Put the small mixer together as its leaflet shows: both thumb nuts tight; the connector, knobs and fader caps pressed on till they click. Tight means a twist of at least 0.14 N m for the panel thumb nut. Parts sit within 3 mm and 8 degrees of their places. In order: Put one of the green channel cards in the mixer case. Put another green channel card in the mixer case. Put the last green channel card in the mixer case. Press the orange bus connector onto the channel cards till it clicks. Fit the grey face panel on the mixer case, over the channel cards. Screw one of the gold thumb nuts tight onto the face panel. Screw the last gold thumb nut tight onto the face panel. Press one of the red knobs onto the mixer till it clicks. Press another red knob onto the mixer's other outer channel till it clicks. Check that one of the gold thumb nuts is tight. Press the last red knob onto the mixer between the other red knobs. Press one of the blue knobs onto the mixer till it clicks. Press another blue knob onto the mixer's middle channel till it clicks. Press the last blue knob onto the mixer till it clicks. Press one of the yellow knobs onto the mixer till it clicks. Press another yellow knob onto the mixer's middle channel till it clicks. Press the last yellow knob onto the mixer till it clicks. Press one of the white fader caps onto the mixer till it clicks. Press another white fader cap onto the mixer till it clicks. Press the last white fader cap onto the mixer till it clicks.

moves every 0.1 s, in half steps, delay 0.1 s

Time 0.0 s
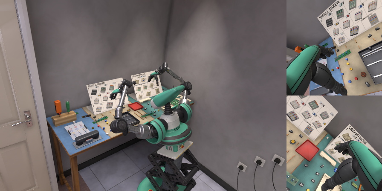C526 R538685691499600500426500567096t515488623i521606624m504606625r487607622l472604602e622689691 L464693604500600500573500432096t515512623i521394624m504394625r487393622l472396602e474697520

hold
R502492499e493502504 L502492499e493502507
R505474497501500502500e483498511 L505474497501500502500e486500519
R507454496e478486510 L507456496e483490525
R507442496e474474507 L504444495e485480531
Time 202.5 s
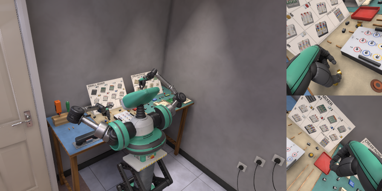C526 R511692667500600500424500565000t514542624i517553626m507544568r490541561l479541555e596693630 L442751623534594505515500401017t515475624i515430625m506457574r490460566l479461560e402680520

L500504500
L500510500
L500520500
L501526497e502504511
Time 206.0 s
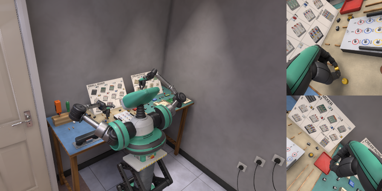C526 R511693667500600500424500565000t515542623i517553626m507544568r490541561l479541555e596693630 L439751625506600499487500401004t515467624i516439625m506456563r490459557l479459552e404678525

L484500505514546543500
L484502505518546543500e503490498
L484502505522544541500r500498500
L482502505525544539500
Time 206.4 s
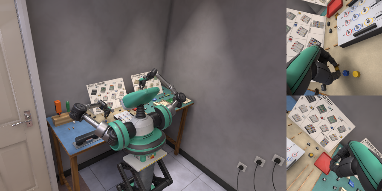C526 R511692667500600500424500565000t515542623i517553626m507544568r490541561l478541555e596693630 L434751627477597511456500410005t515467624i516439625m506455562r490458556l478458551e404678526

L481502503527546538500
L479504501530546535500
L479504501532546531500
L477506501536544529500
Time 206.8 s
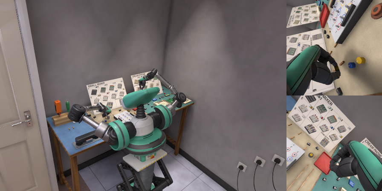C526 R511692667500600500424500565000t515542623i517553626m507544568r490541561l478541555e596693630 L430751629461584539430500429005t515467624i516439625m506455562r490457556l478458551e402679521

L479514501531538523500
L484532501521526515500
L491540501512514507500
L498540501
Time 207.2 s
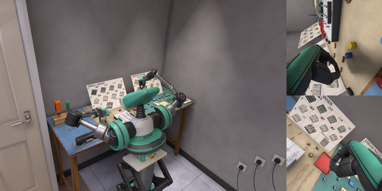C526 R511692667500600500424500565000t515542623i517553626m507544568r490541561l479541555e596693630 L426754630462566565414500450005t515467624i516439625m506455562r490457556l478458551e399685516

L500530500
L500520500500500500500
L500508500
hold
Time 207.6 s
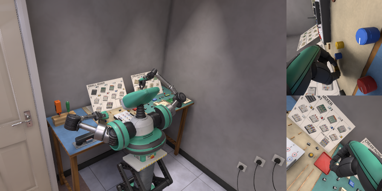C526 R511692667500600500424500565000t515542623i517553626m507544568r490541561l478541555e596693630 L426760631463565567412500452005t515467624i516439625m506455562r490457556l478458551e397693516

hold
hold
Le497514495
Le493528485
Le492544484
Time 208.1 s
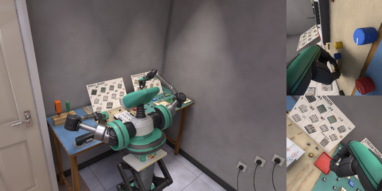C526 R511692667500600500424500565000t515542623i517553626m507544568r490541561l479541555e596693630 L426760631463565567412500452005t515467624i516439625m506455562r490457556l478458551e397694515

L499500498e494548483
Le495554482
Lt502491498i500508498e498558482
Le499560484
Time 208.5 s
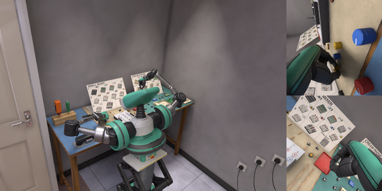C526 R511692667500600500424500565000t515542623i517553626m507544568r490541561l478541555e596693630 L426761631463565567412500452005t515467624i516439625m506455562r490457556l478458551e396703512

Rt501504499 Le503562486
L500500500e506562487
Le510562489
L499502498e512564490
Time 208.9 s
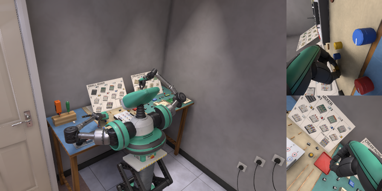C526 R511692667500600500424500565000t515542623i517553626m507544568r490541561l478541555e596693630 L426760631464565567412500452005t516467624i515439626m506455562r490457556l478458551e396715509

Le515562493
Le518562495
Rt501503499 Lt500496499i500505499e517548496
Lt500501500i500499500
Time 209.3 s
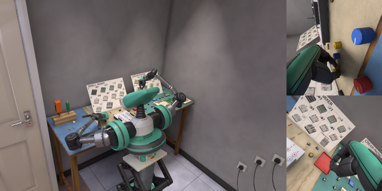C526 R511693667500600500424500565000t515542623i517553626m507544568r490541561l478541555e596693630 L426761631464565567412500452005t516467624i515439626m506455562r490457556l478458551e399728508

L500500500
Lt500502500i500499500
Lt500502500i500498500
Lt500503500i499497500
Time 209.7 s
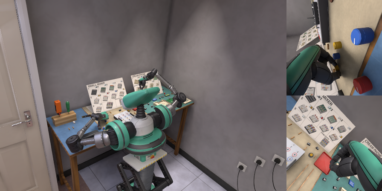C526 R511692667500600500424500565000t515542623i517553626m507544568r490541561l479541555e596693630 L426761631464564567412500452007t516468625i515437626m506455562r490457556l478458551e400731507

Lt500507500i500494500m500500502r500500503l500501501
Lm500501507r500502506l501502505
Lt499504500m500501505r500501503l500502504
Li500499499m500501507r500502505l501501506
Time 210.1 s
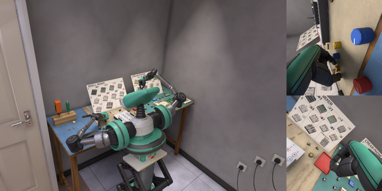C526 R511692667500600500424500565000t515542623i517553626m507544568r490541561l478541555e596693630 L426761631464564567412500452016t516474625i515431626m507456565r490457559l478459552e400731507

Lm500500505
Lm500500505r500502503l501500504
Lr500500502l500500502
Lr500500502
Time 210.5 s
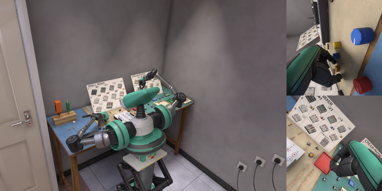C526 R511692667500600500424500565000t515542623i517553626m507544568r490541561l479541555e596693630 L426761631464564567412500452017t515476625i515430625m507457573r490460564l479461559e400731507

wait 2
L500496500
L500492500
L500480500496500498500
L498468501490500495500
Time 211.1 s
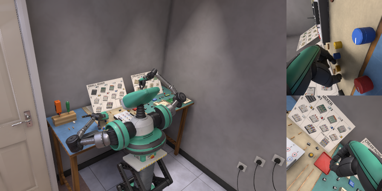C526 R511692667500600500424500565000t515542623i517553626m507544568r490541561l478541555e596693630 L426760631464564567412500452017t515476625i515430625m507457574r490460566l479461560e400731507

L496460505471498485500
L495460508449498473500
L497464509436500463500
Rt501502499 L498472511431500459500
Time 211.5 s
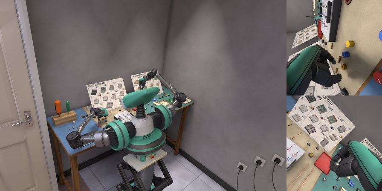C526 R511692667500600500424500565000t515542623i517553626m507544568r490541561l478541555e596693630 L425754631470579553413500451017t515476625i515430625m507457574r490460566l479461560e399726515

L497480509436500463500
L498482508444500469500
Rt500503499 L498488504457500478500
L499492503471500485500
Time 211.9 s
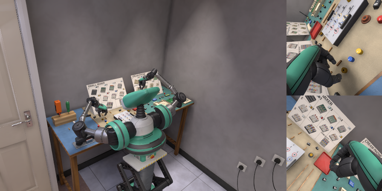C526 R511693667500600500424500565000t515541623i517553626m507544568r490541561l478541555e596693630 L425750631493599513412501452017t515476625i515430625m507457574r490460566l479461560e405719535

L498498501486500493500
hold
Rt501503499
hold
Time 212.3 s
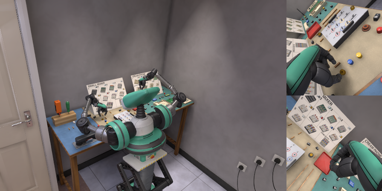C526 R511692667500600500424500565000t514541623i517553626m507544568r490541561l479541555e596693630 L426749631501600500412501452017t515476625i515430625m507457574r490460566l479461560e408716541

hold
R492504495500496500500t501502499i501498499 L500488500
R480512491500490500500t501497500i500503500m500499501r500500501l500499501 L499474498500498500500
R460522483500482500500t500487501i498513501m500499504r500500502l500500502 L495450492500494500500
R442532476500474500500t500482501i498517501m500500505l500500502 L488432477500486500500e479470478
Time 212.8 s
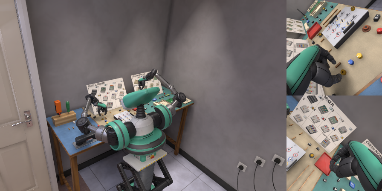C526 R509694667500600500422500563000t515541623i517554626m507544569r490541561l478540555e596693630 L425747631500600500412500452017t515476625i515430625m507457574r490460566l479461560e408716541

R419544467500462500500m500500504r500500502l500500502 L471420452500470500500
R403554460500456500500i499507499r500500502 L453422428500452500500
R395560456500452500500t500498500r500500502l500500502 L442426411500440500500
R392560455501450502500r500500502 L440430403500436500500
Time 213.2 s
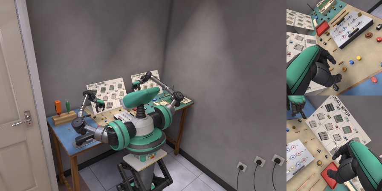C526 R495702661501600500409501542018t515524624i515570626m507543574r490541564l478540558e590693634 L420733623500600500423500436017t515476625i515430625m507457574r490460566l479461560e401711530

R392560455501450502500t500501500l501500501e435498528 L441432402499436498500e472472380
R393562457501450502500r500499501e428498528 L441432402499436498500
R393562457501450502500l501499500 L441430402499436498500
R392564458501450502500 L440434400498436501500
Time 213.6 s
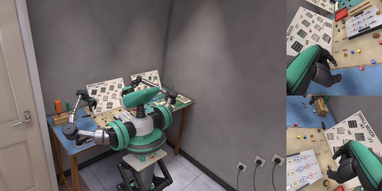C526 R473714652501600500400501509018t515524624i515571626m507543574r490541566l479540559e576692640 L408719603500600501459500409017t515476625i515430625m507457574r490460566l479461560e395706506

R392560458501452502500 L440434403498436501500
R392562458501452502500 L440432403499434498500
R392562458501450502500l500500501e386522505 L441432402499436498500
R393564457501450502500e380526495 L444434406497438499500
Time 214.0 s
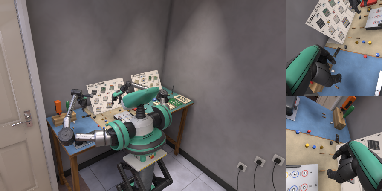C526 R452727643501600500403501475018t515524624i515571626m507543574r490540566l479539559e556696644 L396706584500600501503501400017t515476625i515430625m507457574r490460566l479461560e396701487

R397568459501454502500e380532485 L449444418498446501500
R407572463501458502500e389536476 L459454433498456501500
R433578474500470500500e418538477 L472470454497468499500
R460574486500482500500e453536483 L482480471497480499500
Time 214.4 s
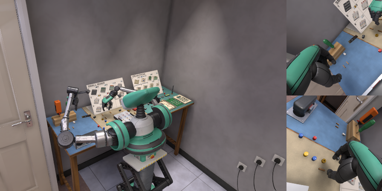C526 R431740635501600500417501444018t515524624i515571626m507543574r490540566l479539560e532702642 L386694567500600501541501409017t515476625i515430625m507457574r490460566l479461560e399698477

R483558496501492502500e481528493 L492488488
R497536499e497518499
R503516501e503508501 L502498499500500500500
hold
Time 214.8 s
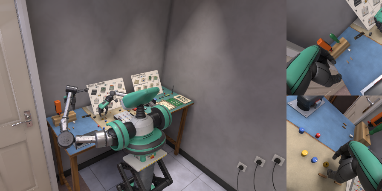C526 R426752633501600500422501437018t515524624i515571626m507543574r490540566l479539560e526708639 L383692563500600499549499413017t515476625i515430625m507457574r490460566l479461560e399697477

R499500498
hold
hold
hold
